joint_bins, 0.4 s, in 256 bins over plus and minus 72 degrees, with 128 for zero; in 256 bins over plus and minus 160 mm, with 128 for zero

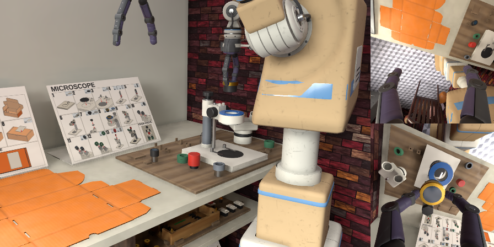R joints 135 28 -112 129 -66 30 101, 295 -200 291, 1 -1 -100, 0 100 -1, 49, tips 0 -33 146, 0 33 146. L joints 159 24 -136 97 -79 57 -127, 350 291 438, 0 0 -100, 0 -100 0, 126, tips 0 75 146, 0 -74 147. Torso joints 530. Base. Camera -170 1021 452, 45 -86 -24, -88 -47 1

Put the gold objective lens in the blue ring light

114 118 128 134 132 110 142 69 128 128 128 128 128 128 128 128 128 128 128 128 128 255 128 128 128 128 128 128 128 128 128 128
